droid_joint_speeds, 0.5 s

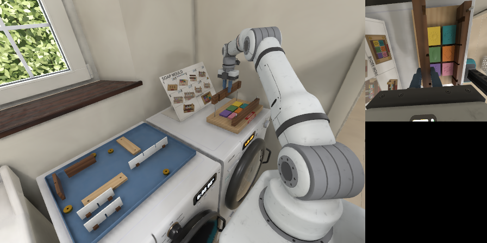R joints 44 56 52 0 72 44, 571 -498 1018, -1 1 -100, -100 -3 1, 22. Torso joints 559. Base. Camera 78 351 1424, 61 -57 -54, -71 -70 -7

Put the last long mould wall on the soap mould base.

[0.00, 0.04, 0.00, 0.00, -0.04, 0.00, 1.00, 0.000, 0.000, 0.000, 0.000]
